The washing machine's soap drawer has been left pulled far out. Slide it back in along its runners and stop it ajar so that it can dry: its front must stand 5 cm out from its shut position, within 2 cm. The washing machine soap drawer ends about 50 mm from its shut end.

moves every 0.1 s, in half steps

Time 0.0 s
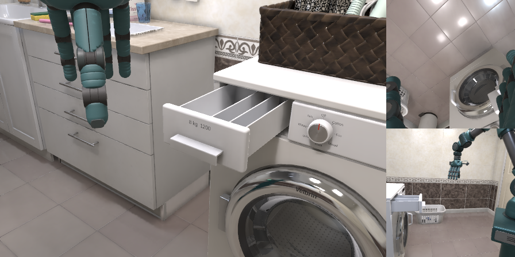C526 R473532345500600500476500597126t500424645i535574647m512574647r488574647l465574647

hold
R500508503503504500500
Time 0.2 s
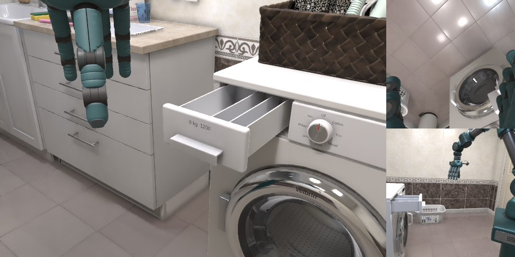C526 R473532345500600500476500597126t500424645i535574647m512574647r488574647l465574647

R503520510503508500500
R504540521508516499500
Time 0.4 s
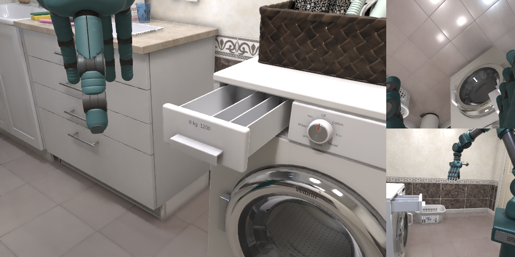C526 R473534346500600501479499598126t500424645i535574647m512574647r488574647l465574647

R508560535512522497500
R509578543515530497500
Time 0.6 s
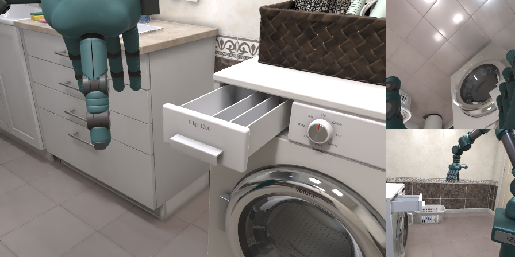C526 R474541349501600506488494599126t500424645i535574647m512574647r488574647l465574647

R512588553517534495500
R514590557519538495500
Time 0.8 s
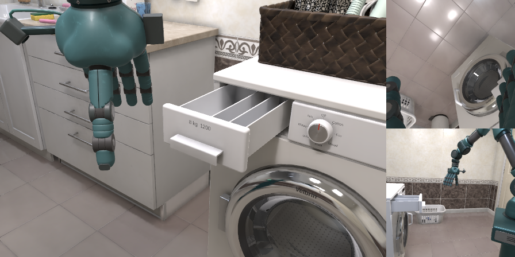C526 R475549355504599511499489599126t500424645i535574647m512574647r488574647l465574647

R516590561519538495500
R516588564521538496500
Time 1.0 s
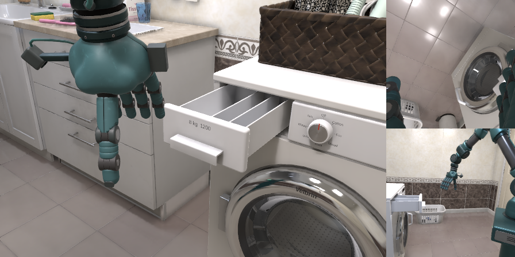C526 R477558361507598516512483598126t500424645i535574647m512574647r488574647l465574647

R518586568519536495500
R521584570519538495500
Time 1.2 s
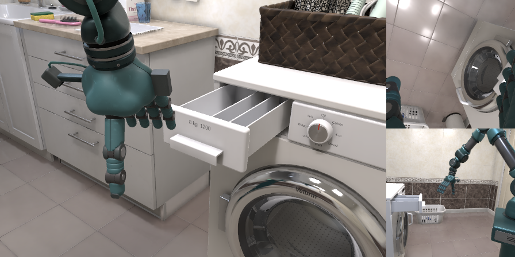C526 R478566367510597521523477594126t500424645i535574647m512574647r488574647l465574647

R522580576519536495500
R525576581519538495500
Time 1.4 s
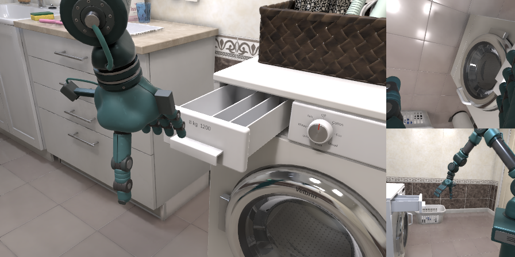C526 R481574375515596526534471589126t500424645i535574647m512574647r488574647l465574647

R528568584519538495500
R531556583518534496500
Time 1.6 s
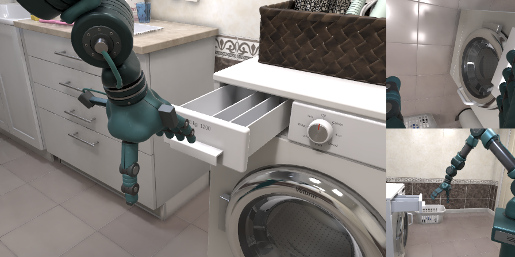C526 R484580383519594529545465582126t500424645i535574647m512574647r488574647l465574647

R530542575515530497500
R526526561512522497500
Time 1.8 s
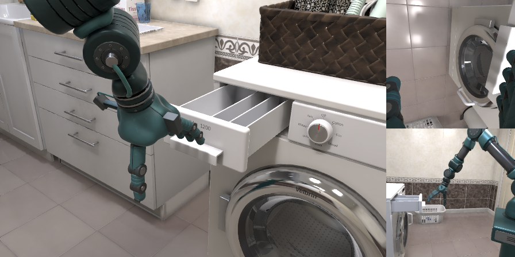C526 R487584390523592532552461576126t500424645i535574647m512574647r488574647l465574647

R520514546508516496500
R513506526505510497500
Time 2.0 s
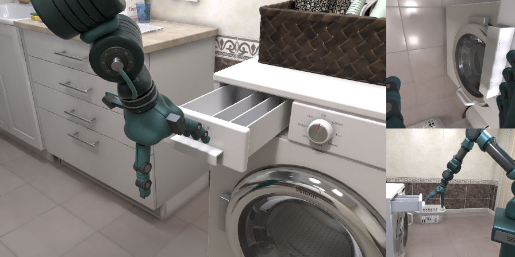C526 R488585394525591533555459572126t500424645i535574647m512574647r488574647l465574647

hold
hold
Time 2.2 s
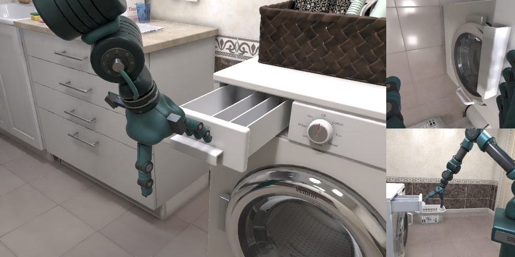C526 R489585394526591533556458571126t500424645i535574647m512574647r488574647l465574647

hold
R500500500
R503500505
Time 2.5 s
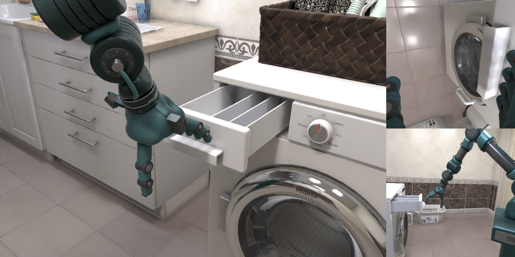C526 R489585394526591533556458571126t500424645i535574647m512574647r488574647l465574647

R510500513
R519500525
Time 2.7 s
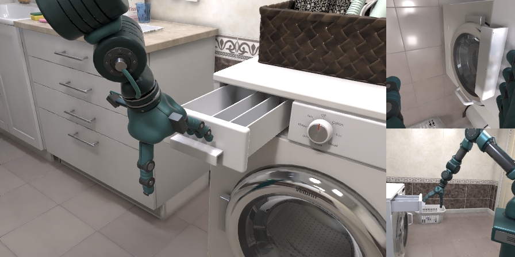C526 R490585396526591533556458571126t500424645i535574647m512574647r488574647l465574647

R527500534
R535500546
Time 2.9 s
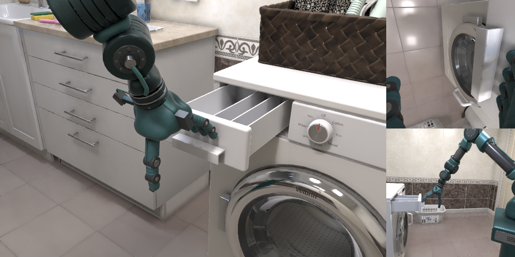C526 R492585399526591533556458571126t500424645i535573647m512573647r488574647l465574647

R542500554
R545500559
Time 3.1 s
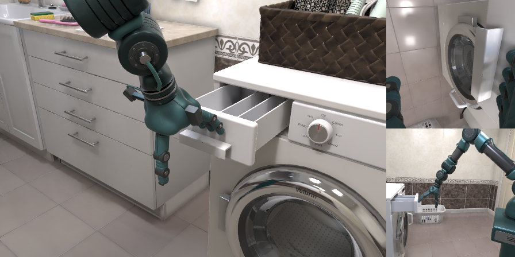C526 R497585405526591533556458571126t500424645i535573647m512573647r488573647l465574647

R545500559
R545500559
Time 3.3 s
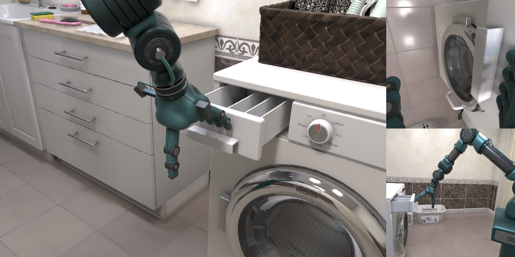C526 R501585410526591533556458572126t500424645i535573647m512573647r488573647l465574647

R545500559
R543500555i500502500m500501500r500501500
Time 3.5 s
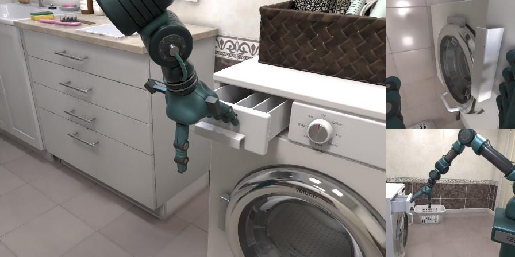C526 R505585416526591533556458571126t500424645i535573647m512573647r488573647l465574647

R540500552
R532500543i500502499m500502499
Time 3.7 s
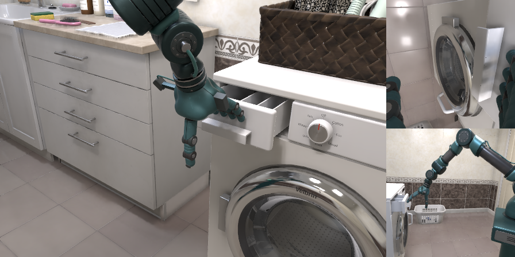C526 R509585420526591533556458572126t500424645i535573647m512574647r488574647l465574647

R527500537m500501500
R520500526m500501499r500501499
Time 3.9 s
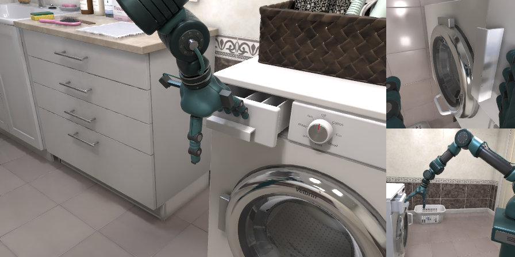C526 R511585424526591533556458571126t500424645i535574647m512574647r488574647l465574647

R515500517
Ri500502499
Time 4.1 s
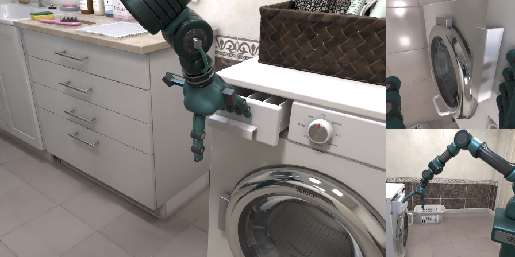C526 R513585425526591533556458572126t500424645i535573647m512574647r488574647l465574647

Rr500501500
hold
hold
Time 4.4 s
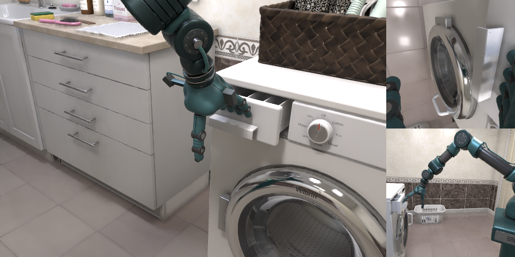C526 R513585425526591533556458572126t500424645i535574647m512574646r488574647l465574647

R493498489
R482494478
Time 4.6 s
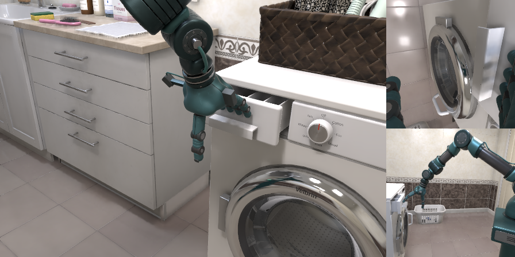C526 R512585424526591533556458571126t500424645i535575646m512574646r488574647l465574647

R468482460i500501500m500500501
R458470446i500499501
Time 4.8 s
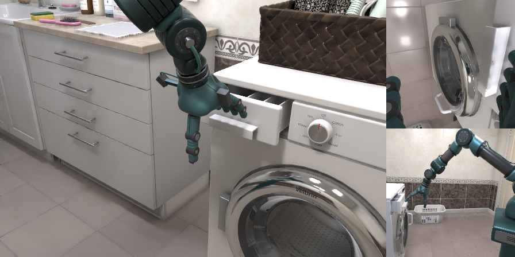C526 R509583420526591533556458571126t500424645i535576646m512575646r488574647l465574647

R456456440
R457450445m500499500
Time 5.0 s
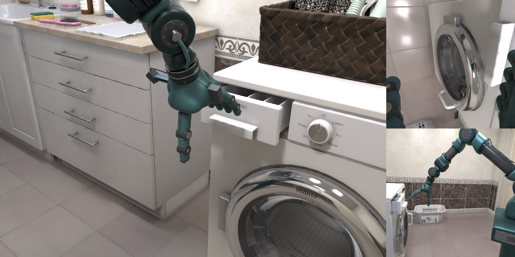C526 R504579414527590533556457571126t500424645i535575647m512575647r488574647l465574647

R467454458i500499500
R477464471
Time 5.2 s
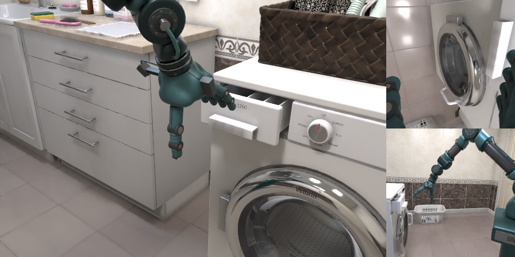C526 R501574411527590533556457571126t500424645i535574647m512574647r488574647l465574647

R490480487
R497492495
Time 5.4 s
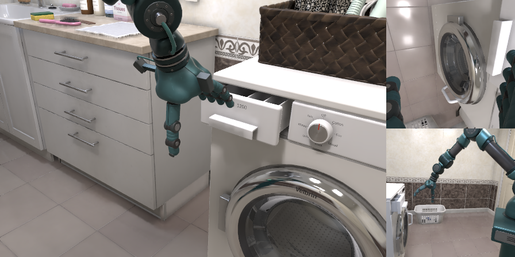C526 R500573409526591533556458571126t500424645i535574647m512574647r488574647l465574647

hold
hold
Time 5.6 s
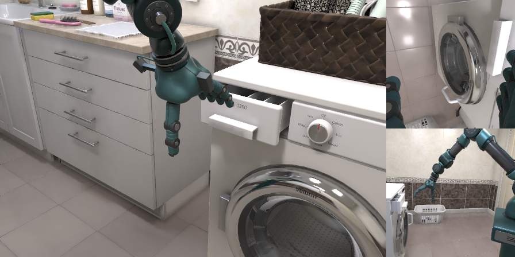C526 R500573409526591533556458571126t500424645i535574647m512574647r488574647l465574647

hold
hold
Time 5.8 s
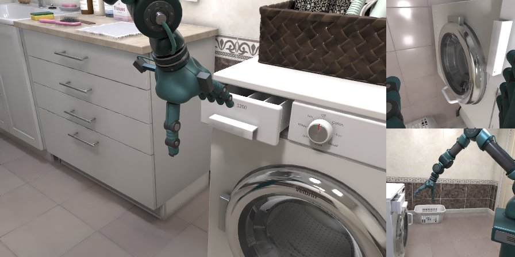C526 R500573409526591533556458571126t500424645i535574647m512574647r488574647l465574647

hold
hold
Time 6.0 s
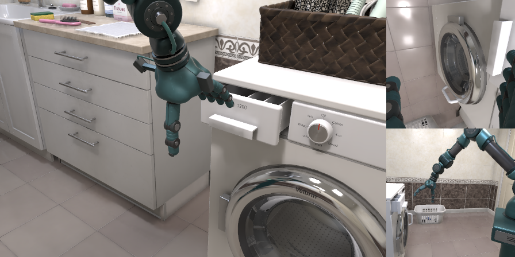C526 R500573409526591533556458571126t500424645i535574647m512574647r488574647l465574647

hold
hold
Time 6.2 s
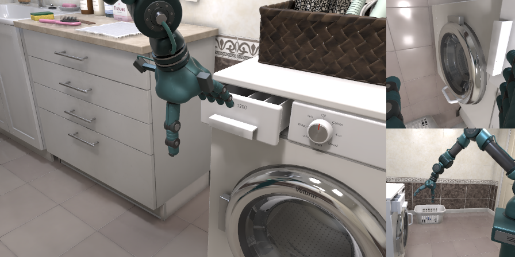C526 R500573409526591533556458571126t500424645i535574647m512574647r488574647l465574647

done
